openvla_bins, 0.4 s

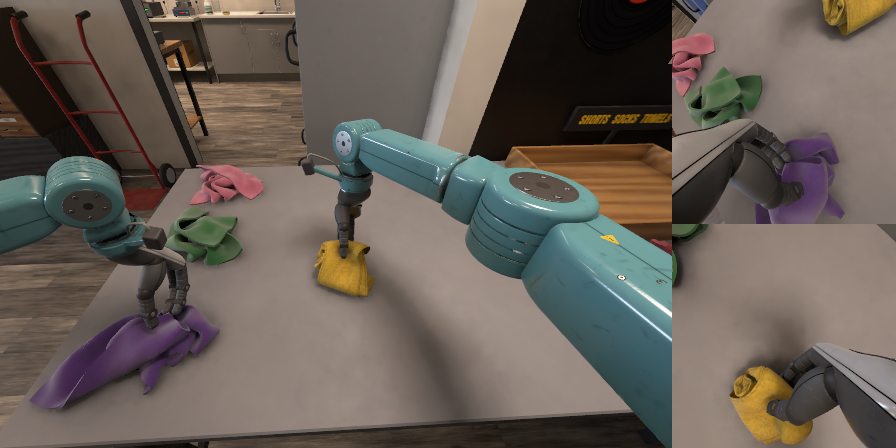R 16 57 546, -7 99 -9, 5 9 99, 13, tips 15 31 125, 21 60 126, 4 59 126. L -284 147 432, -5 99 9, -5 9 -99, 31, tips 15 -24 124, 21 -70 126, 4 -70 125. Base. Head 0 43. Camera 1281, 0 -73 -68

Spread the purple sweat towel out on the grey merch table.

128 128 128 128 128 128 0 128 128 128 128 128 128 128 128 128 128 132 128 173 130 124 84 128 128 128 128 128 128 128 128 128 128 128 128 128 128
